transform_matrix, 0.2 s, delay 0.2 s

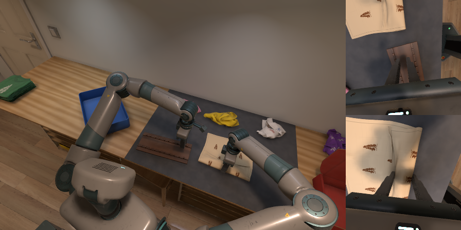R 552 -262 917, 0 0 -100, -99 -14 0, 55. L 513 -27 984, 0 1 -100, -99 -15 0, 20. Base. Camera -1 -242 1820, 59 33 -74, 52 -85 3
right matrix: 0.142 -0.990 -0.001 0.552 -0.990 -0.142 0.002 -0.262 -0.002 0.001 -1.000 0.917; gripper: 0.055
left matrix: 0.148 -0.989 0.001 0.513 -0.989 -0.148 0.005 -0.027 -0.005 -0.002 -1.000 0.984; gripper: 0.020
base: 0.000 0.000 0.000

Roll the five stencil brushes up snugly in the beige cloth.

right matrix: 0.142 -0.988 -0.065 0.552 -0.990 -0.141 -0.011 -0.262 0.002 0.066 -0.998 0.920; gripper: 0.050
left matrix: 0.148 -0.989 0.002 0.513 -0.989 -0.148 0.005 -0.027 -0.005 -0.002 -1.000 0.984
